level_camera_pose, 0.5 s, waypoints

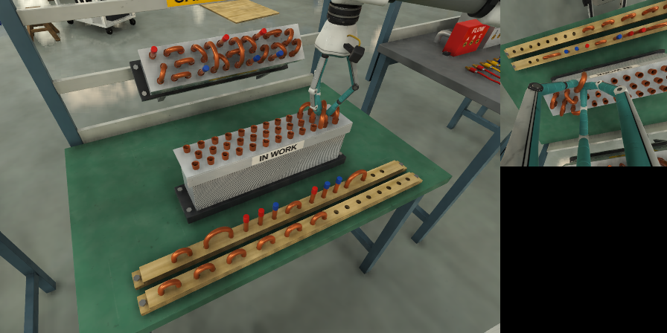R 181 384 590, 0 100 -1, -96 0 29, 9, tips 0 -19 199, 5 3 200, -6 4 200. Base. Camera 620, 2 70 71, 100 -2 0
R545596397500600499404500529009t500500500i500500500m500500500 B500500500

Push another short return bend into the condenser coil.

R536602409500600500400500505000t500503499i498498499m502498499
